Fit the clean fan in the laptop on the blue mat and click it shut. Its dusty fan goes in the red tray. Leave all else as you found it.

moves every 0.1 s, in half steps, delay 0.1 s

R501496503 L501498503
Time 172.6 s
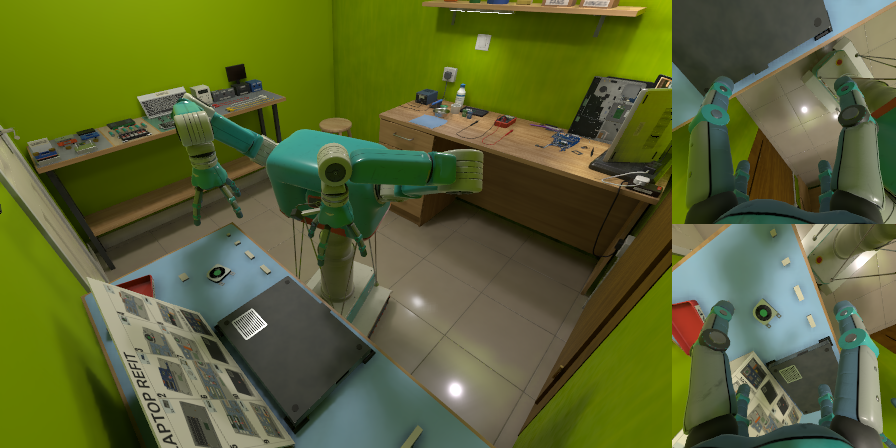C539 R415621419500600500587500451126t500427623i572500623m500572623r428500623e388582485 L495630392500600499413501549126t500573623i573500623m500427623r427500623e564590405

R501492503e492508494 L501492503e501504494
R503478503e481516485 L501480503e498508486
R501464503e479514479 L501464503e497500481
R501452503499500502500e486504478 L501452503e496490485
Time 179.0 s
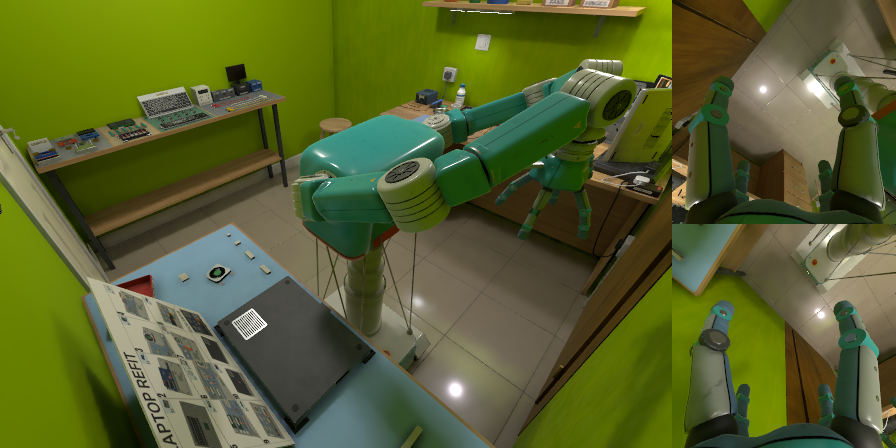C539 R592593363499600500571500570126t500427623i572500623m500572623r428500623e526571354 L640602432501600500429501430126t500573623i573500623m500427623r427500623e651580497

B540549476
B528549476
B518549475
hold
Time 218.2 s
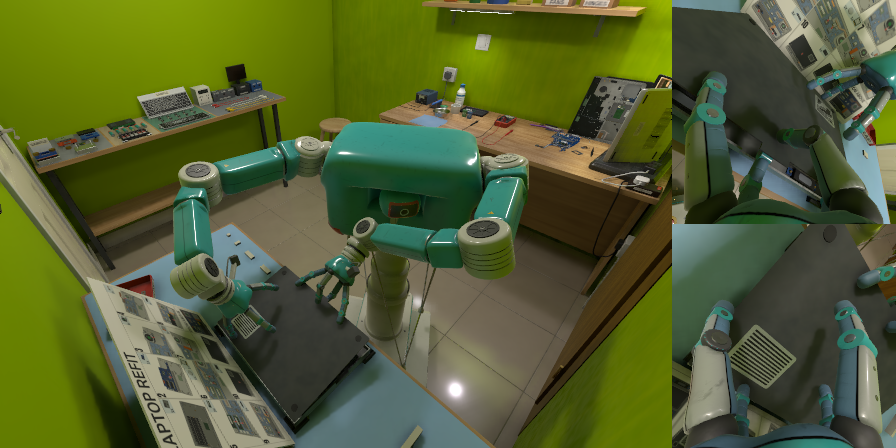C539 R442663367530591529569500428126t500427624i573500623m500573623r427500623e408605421 L482659371437548439465412467000t500499618i579500620m500486621r422500620e567607361

L500508500511500490500t500517504i506500496m500490501r492500495
R499502502 L499510502512500488500t500518505i512500492m500488502r489500492
L499508502509500489500t500516504i514500491m500487502
L504508506509500489500i511500492m500491501r490500493
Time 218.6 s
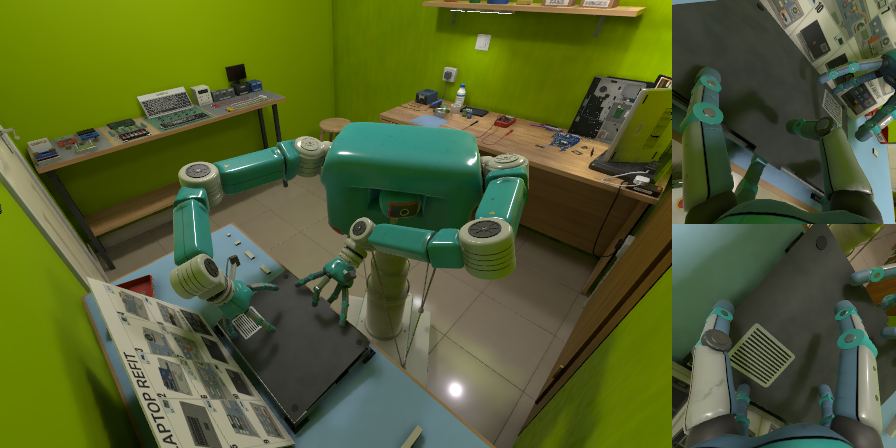C539 R442663367530591529569500428126t500427624i573500623m500573623r428500623e409605421 L482663371441558444458419460027t500515622i586500616m500475622r414500616e567607361

R501502503r499500499 L510508511511500490500t500504501i507500494m500494501r493500495
L512508512509500491500i505500496r494500496
L512508512508500493500t500501500m500501500
R501502503 L510510513505500494500t500501500
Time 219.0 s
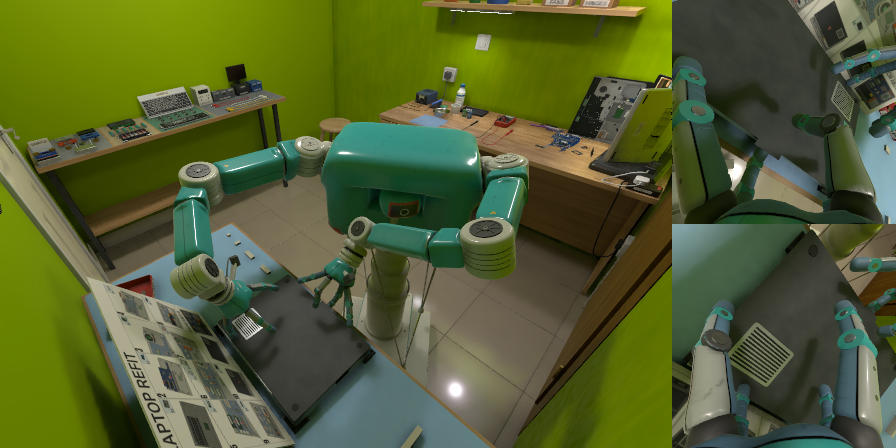C539 R442663367530591529569500428126t500427624i573500623m500573623r428500623e408605421 L484665373446566448452425454041t500521623i596500609m500466624r405500610e568607361

L510510511504500495500m500504499
R501502503 L512510512m500507499r499500499
L515504515501500498500m500508500
L521490521501500498500m500508500e500488500
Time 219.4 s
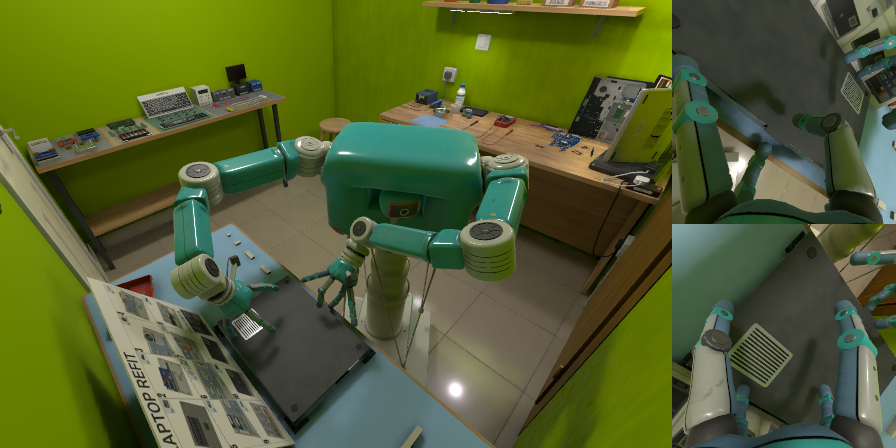C539 R442664367530591529569500428126t500427624i573500623m500573623r427500622e408605421 L486668375448569450450428452038t500522623i596500608m500470623r404500609e568608360

Rr500500501e502500496 L524472524
L524456524
L523450521
L513468515
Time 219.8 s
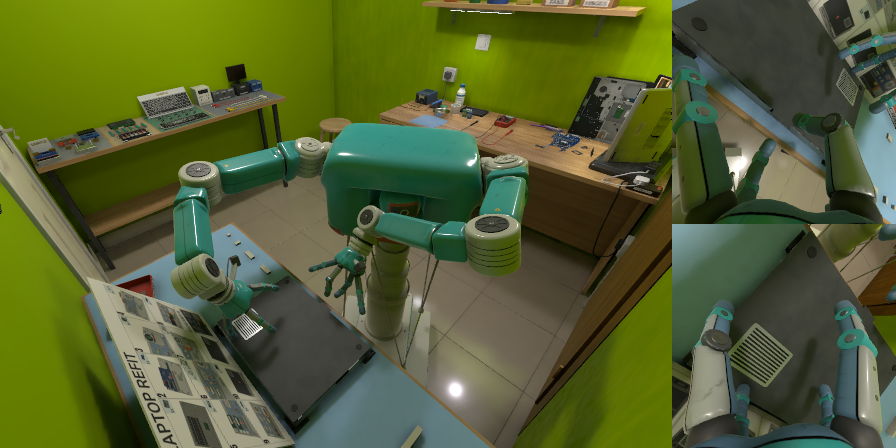C539 R442663367530591529569500428126t500427624i573500623m500573623r427500623e409605421 L492661380448569450450428452031t500522623i596500608m500478623r404500608e569604360

L505488504
L500496500
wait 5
Rr500500499 L497498501
hold
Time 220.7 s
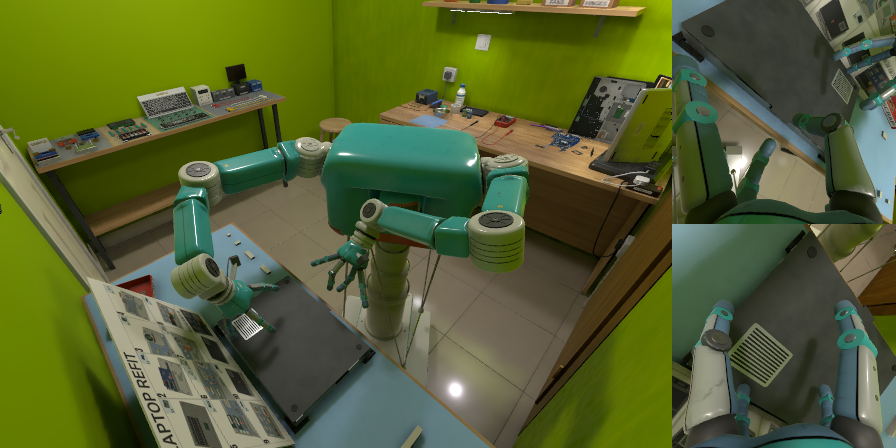C539 R442663367530591529569500428126t500427624i573500623m500573623r427500624e408604421 L493659381448570450450428452030t500522623i596500608m500478623r404500608e570602360

hold
L502498501
R511498500498500504500 L505488504t500509500m500492500
R528488491491500509500 L509472509t500517500m500483500
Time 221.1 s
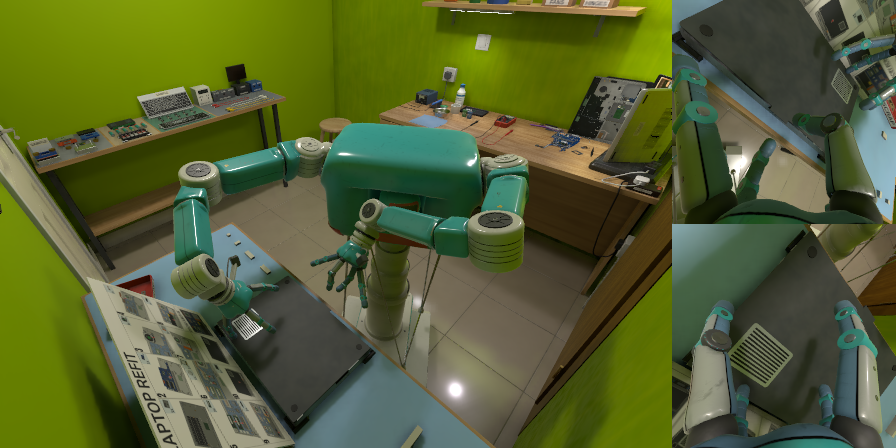C539 R442664367530591529569500428126t500427624i573500623m500573623r427500623e409605421 L492659381448570450450428452030t500522623i596500608m500478623r404500608e569602360

R550488481481500518500 L512460512t500524500m500476500
R569502474473500525500r500500501 L514458513t500526500m500473500
R577516471472500529500 L514458513t500527500m500472500e505470502
R577520469472500529500 L512456512t500527500m500471500e505466504
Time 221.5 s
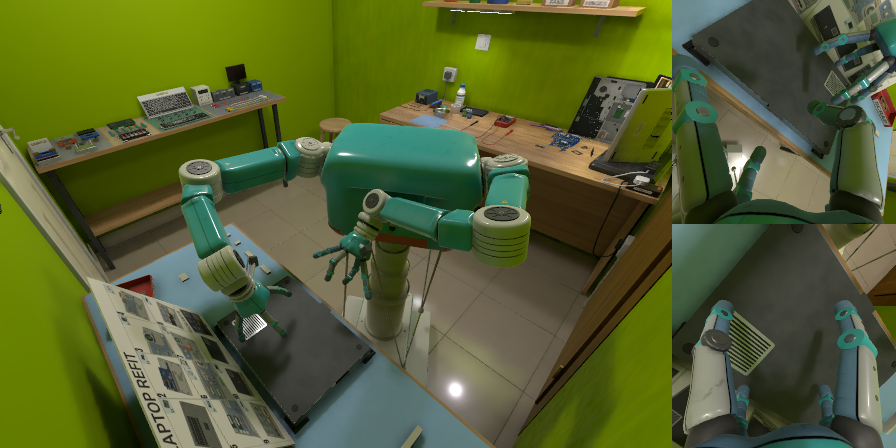C539 R452663362517597517569500428126t500427624i573500623m500573623r427500623e411602418 L495652383448570450450428452076t500546623i596500608m500456624r404500608e571598360

R561522477477500522500 L514460513500498500500m500480499
R531526490488500512500 L512464512
R510526498496500505500 L507472510
R501524503 L504482506
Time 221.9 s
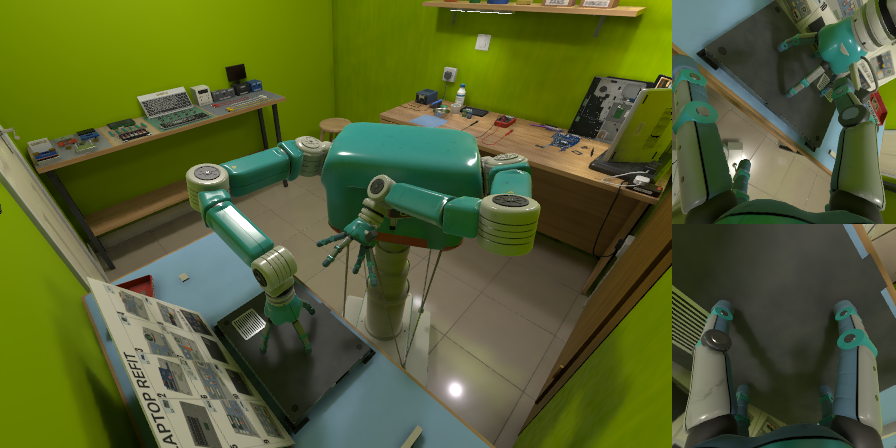C539 R464669357500600501570500428126t500427624i573500623m500573623r427500623e418601410 L498644386448569450450428451126t500572624i596500608m500429624r404500608e572591360

R501522503 L503490503
R499528502t500501500r501500500
R499532502i499500500
R498532504r502500500
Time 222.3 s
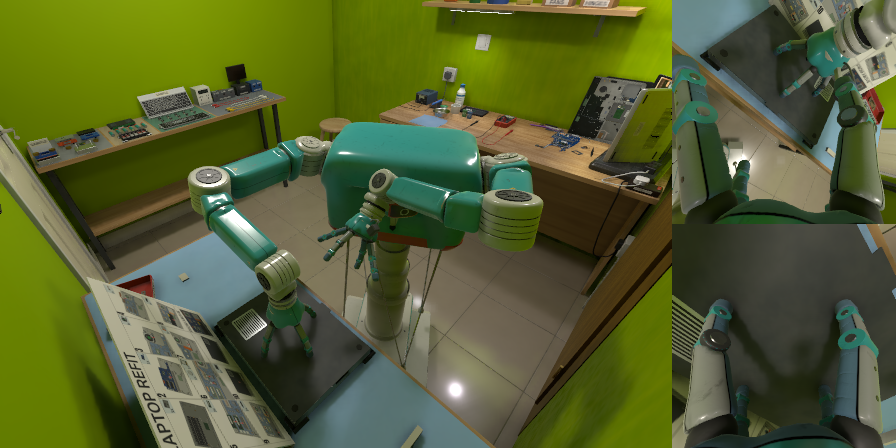C539 R464672356500600500570500428126t500426623i574500623m500573623r426500623e418603410 L498641387449569450450428452126t500573623i596500608m500428623r404500608e572590361

R500524504t500503501
R500510504i498500501m500499501e500500500
R498488504r502500501e499488502
R498462505501500498500t500503501i498500501e494478508
